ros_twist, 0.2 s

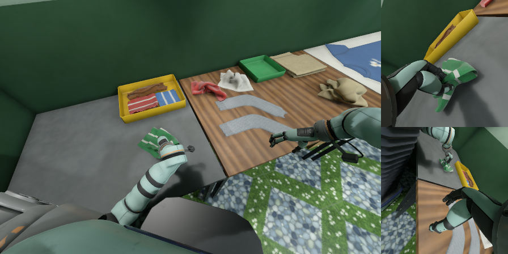R 426 -241 922, 0 -1 -100, 15 99 -1, 61, tips 13 3 105, 18 77 106, 4 77 105. L 375 218 815, 14 16 -98, -63 -74 -21, 0, tips 16 -31 105, 18 -46 104, 5 -41 102. Base. Head 14 49. Camera 120 18 1383, 56 16 -81, 25 -97 -3

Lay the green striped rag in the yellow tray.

right_twist: {linear: {x: 0.000, y: 0.000, z: 0.000}, angular: {x: 0.00, y: 0.00, z: 0.00}}
right_gripper: {position: 0.061}
right_thumb: {thumb_x: 0.000, thumb_y: 0.000, thumb_z: 0.000}
right_index: {index_x: 0.000, index_y: 0.000, index_z: 0.000}
right_middle: {middle_x: 0.000, middle_y: 0.000, middle_z: 0.000}
left_twist: {linear: {x: 0.012, y: 0.017, z: 0.044}, angular: {x: -0.03, y: 0.02, z: 0.00}}
left_gripper: {position: 0.000}
left_thumb: {thumb_x: 0.000, thumb_y: 0.000, thumb_z: 0.000}
left_index: {index_x: 0.000, index_y: 0.000, index_z: 0.000}
left_middle: {middle_x: -0.001, middle_y: 0.005, middle_z: -0.005}
cmd_vel: {linear: {x: 0.000, y: 0.000}, angular: {z: 0.00}}
head: {pan: 0.00, tilt: 0.00}
